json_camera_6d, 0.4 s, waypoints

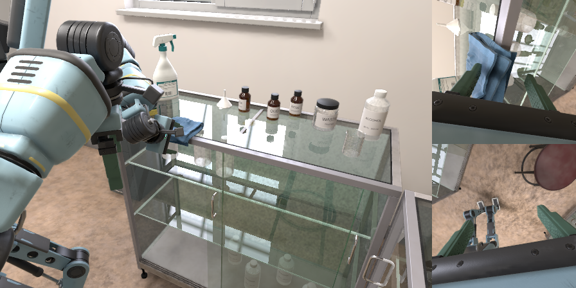R -184 35 548, 0 86 51, 28 49 -83, 110. L -134 -16 1003, 36 13 92, -26 97 -3, 76. Camera 1453, 0 -86 -50
{"right": {"position": [-0.184, 0.035, 0.548], "rotation": [0.959, -0.143, 0.246, 0.284, 0.487, -0.826], "gripper": 0.110}, "left": {"position": [-0.134, -0.016, 1.003], "rotation": [0.895, 0.227, -0.385, -0.259, 0.965, -0.035], "gripper": 0.076}}

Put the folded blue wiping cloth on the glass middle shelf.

{"right": {"position": [-0.184, 0.034, 0.548], "rotation": [0.959, -0.143, 0.246, 0.284, 0.486, -0.826], "gripper": 0.110}, "left": {"position": [-0.119, -0.037, 1.026], "rotation": [0.894, 0.225, -0.387, -0.258, 0.965, -0.035], "gripper": 0.075}}
